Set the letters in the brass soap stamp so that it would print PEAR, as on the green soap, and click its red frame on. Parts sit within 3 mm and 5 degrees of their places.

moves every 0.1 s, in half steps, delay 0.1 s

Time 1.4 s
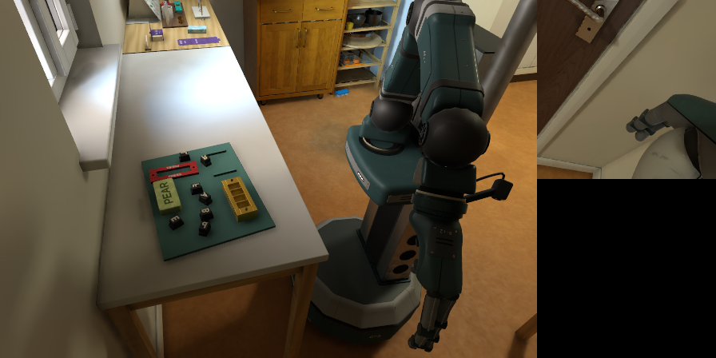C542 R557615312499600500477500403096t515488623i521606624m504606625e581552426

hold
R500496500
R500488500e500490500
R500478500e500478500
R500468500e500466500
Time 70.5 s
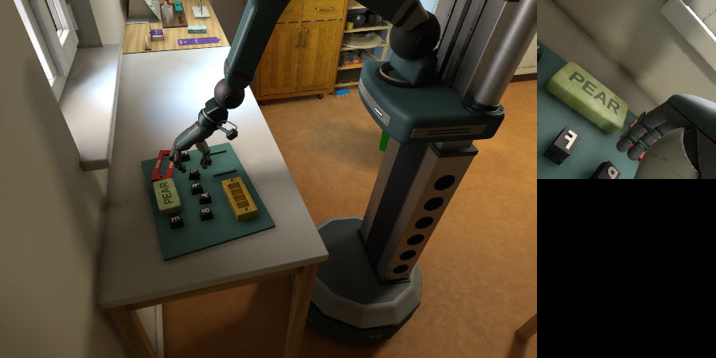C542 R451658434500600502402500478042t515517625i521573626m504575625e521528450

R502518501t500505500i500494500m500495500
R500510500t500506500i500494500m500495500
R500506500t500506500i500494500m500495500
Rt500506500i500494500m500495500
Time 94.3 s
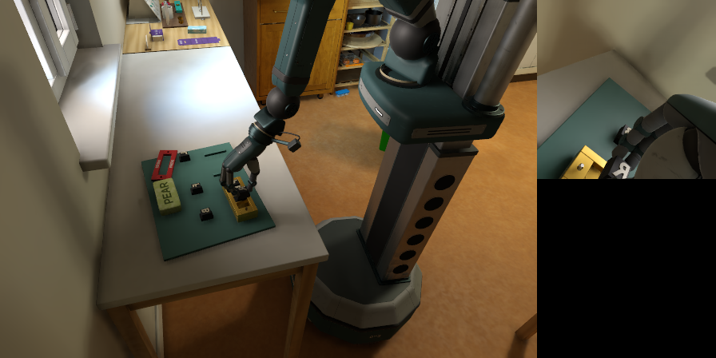C542 R487650403503600493407500463019t515528624i521562625m504562625e537514436

R503504495500498500500
R501500498
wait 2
R498502499500498500500
R496506498502496501500
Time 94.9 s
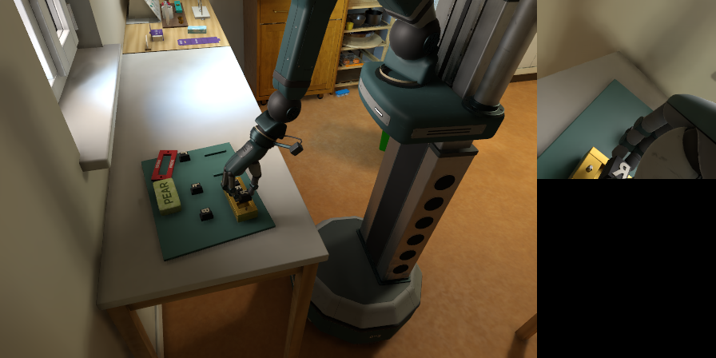C542 R488651402503600493408500462019t515528624i521562625m504562625e537515434

R496512498
R500518500
R500520500
R500518500
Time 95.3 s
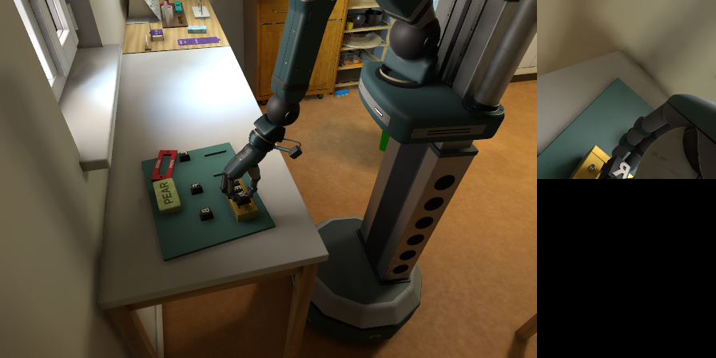C542 R488653402503600494408500460019t515528624i521562625m504562625e535517433

R500516500
R500512500
hold
hold
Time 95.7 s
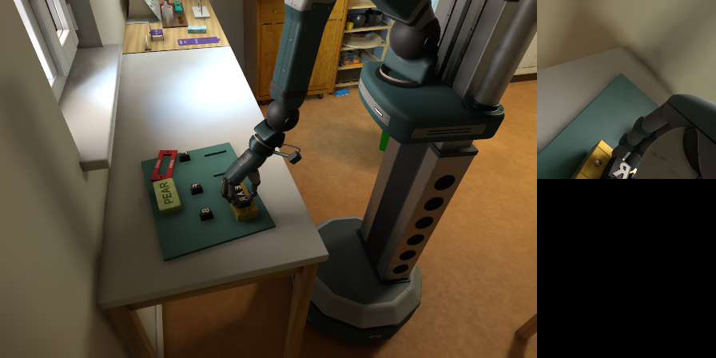C542 R488657402503600494408500460019t515527624i521561625m504561625e533520432

hold
R502502501t500507499i500495499m500497499
Rt500499500i500499500m500499500
R502500501500500500500t500498500i500502500m500502500
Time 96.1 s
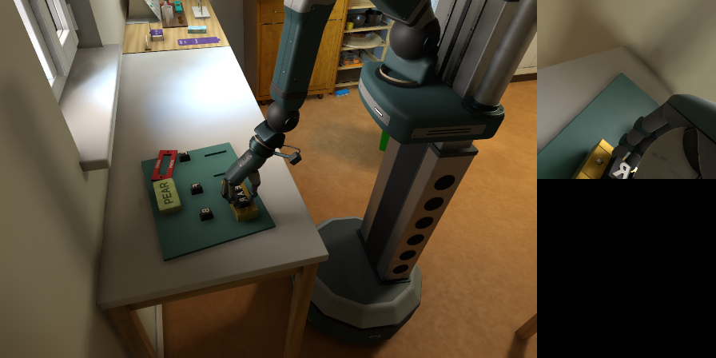C542 R488657402503600494408500460020t515527624i522562626m504562625e533520432

R502498501t500496500i500504500m500504500
R502494501t500493500i500511500m500511500
R500488500m500510500
R500482500t500498500i500506500m500507500
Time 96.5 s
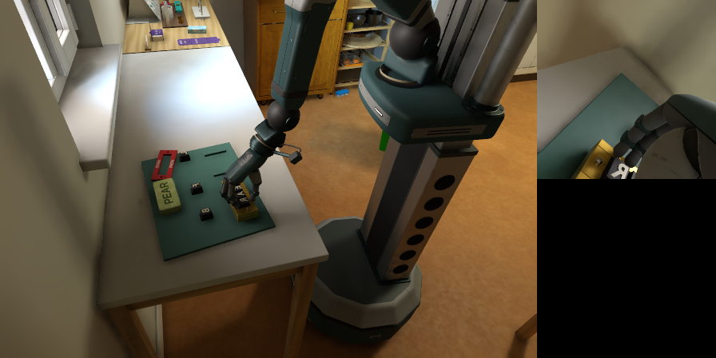C542 R488656402503600494408500460032t515521625i522569626m504569626e533520432

R500476500m500502500
R500472500
R500472500
R500482500
